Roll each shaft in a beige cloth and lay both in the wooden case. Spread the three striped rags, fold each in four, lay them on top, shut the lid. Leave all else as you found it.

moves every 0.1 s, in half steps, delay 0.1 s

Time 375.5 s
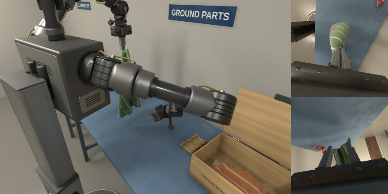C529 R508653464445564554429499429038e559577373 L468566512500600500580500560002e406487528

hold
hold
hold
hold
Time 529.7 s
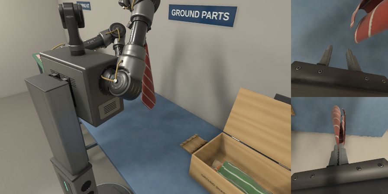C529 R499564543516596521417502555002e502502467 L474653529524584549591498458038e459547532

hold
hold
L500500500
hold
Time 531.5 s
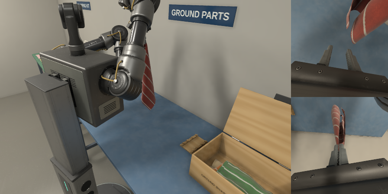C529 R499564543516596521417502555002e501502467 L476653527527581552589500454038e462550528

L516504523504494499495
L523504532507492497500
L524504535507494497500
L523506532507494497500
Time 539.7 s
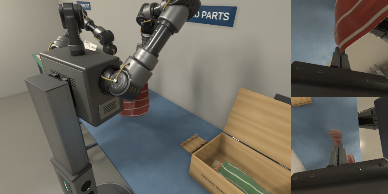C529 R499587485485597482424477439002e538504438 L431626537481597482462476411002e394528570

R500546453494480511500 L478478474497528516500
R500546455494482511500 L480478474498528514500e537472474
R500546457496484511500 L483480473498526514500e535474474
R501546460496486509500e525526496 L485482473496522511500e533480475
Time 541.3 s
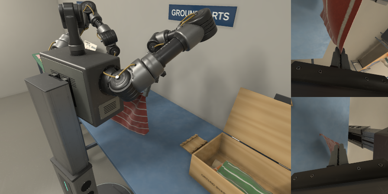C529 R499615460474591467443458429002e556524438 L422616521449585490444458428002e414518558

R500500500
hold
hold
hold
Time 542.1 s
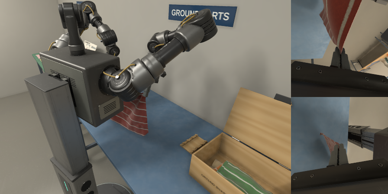C529 R499616460473591467444457429002e557524438 L422616521449585490444458429002e413518558

hold
hold
hold
hold
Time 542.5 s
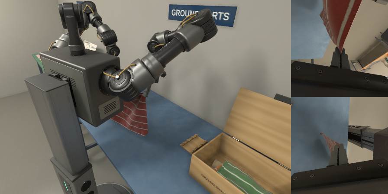C529 R500616460473591467444457429002e556524438 L422616521449585490444458429002e413518558

hold
hold
hold
hold
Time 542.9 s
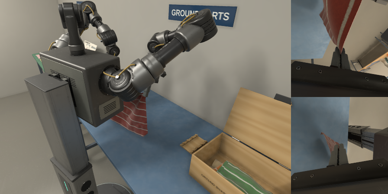C529 R499616460473591467444458429002e557524438 L422616521449585490444458429002e413518558

hold
hold
hold
R504500503 L503500505
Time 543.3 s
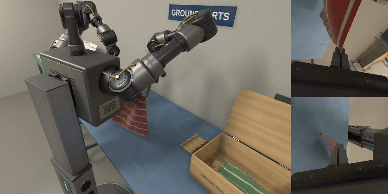C529 R499616460473591467444457429002e557524438 L422616521449585490444458429002e413518558

R507500507500498498500 L506500509502502498500
R513502517503500496500 L513500517505500497500
R520502526507500495500e491490503 L520502526507500495500
R528502536509500494500 L526502535507500493500
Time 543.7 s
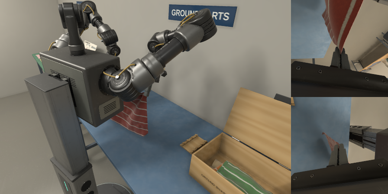C529 R501616462474591468443459429002e556524439 L424616523450586492443460428002e414518557

R533502542512498492500 L531502544510500492500
R540502548512500490500 L538502551512500488500
R543504554512500488500 L543504556512500488500e504492491
R550504562514500488500 L548504561515500486500
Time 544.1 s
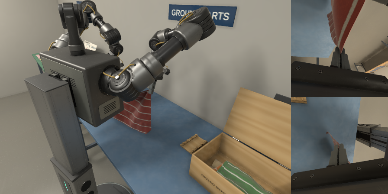C529 R508616471480595475441468426002e555522439 L430616532456590497441469425002e414518557

R554504564517500487500 L551504568515500486500
R557504567519500487500e490494512 L552504570517500485500
R558504571519500485500 L554504573517502485500
R560504574519500485500 L556504575517502483500
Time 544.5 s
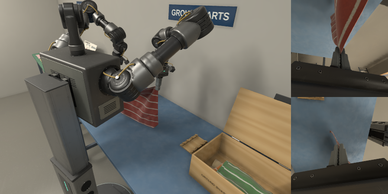C529 R519617484487598485439480423002e553522442 L441617546464593506440482422002e415517556

R562504576519500485500 L557504579517500483500
R562506576519500483500 L559506580519500483500
R562506576519500483500e490504521 L559506580519500483500e517508497
R560504574519500485500e490504521 L560506576517500483500e517508497
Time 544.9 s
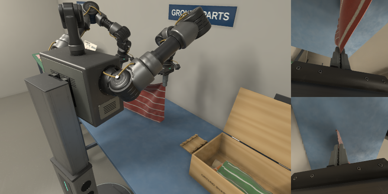C529 R531618499498600497438496422002e552523446 L452618561474595517438497421002e417519556

R560502572519500485500e492508521 L558504573517500483500
R558502571519500485500e496512520 L554504573517502483500
R555504569519500485500e504524521 L552504570517502485500
R550504564517500487500e511530518 L549504566515500484500e511530516
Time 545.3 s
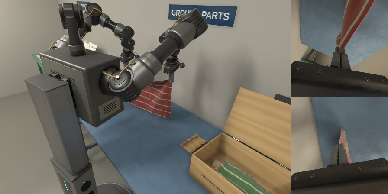C529 R543619513507599509438511422002e550524450 L463619576484595528438513422002e420521556

R546504559516500489500 L546504559515500486500e509534520
R543504552514500490500 L541504554512500488500
R539502545512500490500 L536502547512502490500
R530502538512500492500 L530502538510502490500
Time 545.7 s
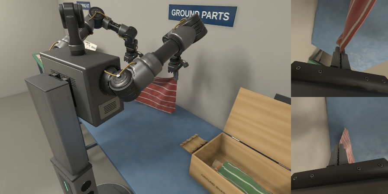C529 R553620524514597518439523424002e552529454 L472620588492593536440524424002e423527559

R523502531509500494500 L525500531510500492500
R517502521507500495500 L516500523
R512500514 L512502514503500496500
R507498507502500498500
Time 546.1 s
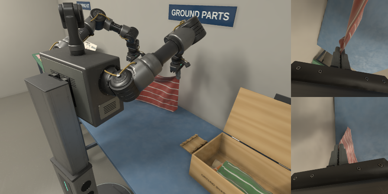C529 R557620530518596524441530425002e551532456 L476620594496591540441530425002e425529559

L502500500502500498500
hold
hold
hold
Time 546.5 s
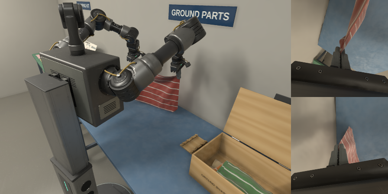C529 R557620530518595524441530425002e551532456 L477620594497591541441532425002e425529559

L500500500
hold
hold
hold
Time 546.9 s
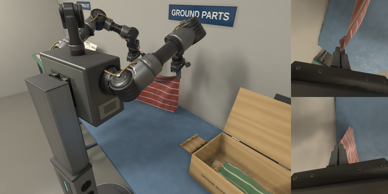C529 R558620530518595524441530425002e551532456 L477620594497591541441531425002e425529559

hold
R500500500
hold
hold
hold
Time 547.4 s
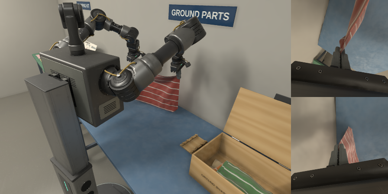C529 R558620530518595524441530425002e551532456 L477620594497591541441531425002e425529559

hold
hold
hold
hold
R497512493 L495510495
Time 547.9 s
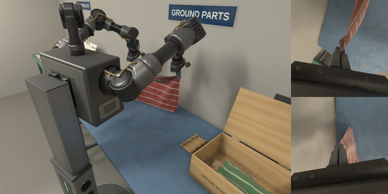C529 R558620530518595524441530425002e551532456 L477620594497591541441531425002e425529559

R492522486 L490522490e491516515
R489530480 L484530485e486526524
R487528479 L482528485
R482526474 L478526478
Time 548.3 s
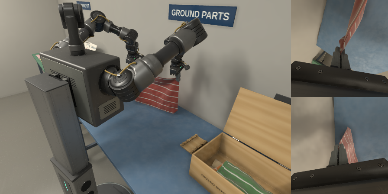C529 R556625528518595524441530425002e553534456 L475625592497591541441531425002e424532561

R477522468 L473522471
R473518461 L470518464
R471516460e507496485 L470514462
R470514462 L470514462
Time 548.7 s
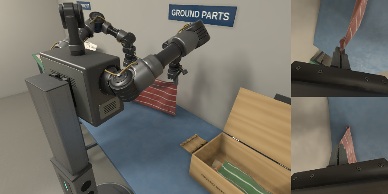C529 R552629521518595524441530425002e555535453 L470629586497591541441532426002e421534564

R470516462 L470518462
R470524462 L470524464498500500500
R472532463 L472530464
R472540463e517532497 L472538463498500502500
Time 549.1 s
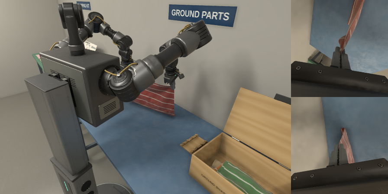C529 R546633514518595524441530425002e557535450 L464633579497591541441531425002e419534565

R472546463e518542501 L470546462498500502500
R470550464498500502500e515542505 L470550462498500502500
R472550464e508534510 L472550464496500501500
R472550464 L472550464
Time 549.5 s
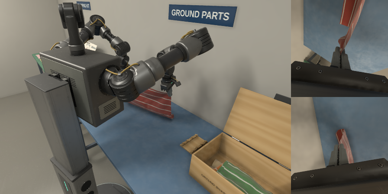C529 R540642507518596523441529425002e560542451 L458642572496592539441530425002e420538567

R470550464 L470550464
R470550464 L470550462498500500500
R472550464 L472548463498502502500
R472550463498500502500 L472550463496502501500
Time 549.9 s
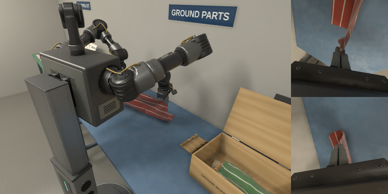C529 R534652500518596523441529425002e561549453 L452652565496593538441528424002e423545568

R470550462e504548513 L472550464
R472548464e506560509 L472548464
R470550464 L470550462498500502500
R472550464 L472548463e525538494
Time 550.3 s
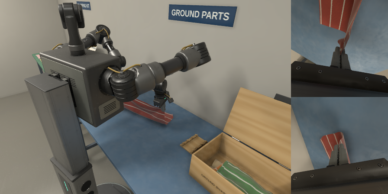C529 R529662493517596522440528425002e562558455 L447662557496593536440527424002e426554568

R472550463500500502500 L472550464496500501500
R472550463498500502500 L472548464
R472550463e494560511 L470550464498500502500
R472550464e497576506 L470550464498500502500
